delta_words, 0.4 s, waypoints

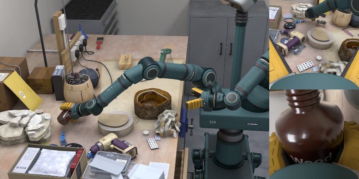R -413 1128 1746, -84 39 38, 41 91 -1, 58. L 204 918 1509, -94 9 33, 33 0 94, 87. Camera 2120, -2 50 87, 100 4 0

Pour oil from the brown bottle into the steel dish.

R right 2 up 12 away 4 tipaway 15 tipright 7 close 9 L away 1 tipaway 0 open 1
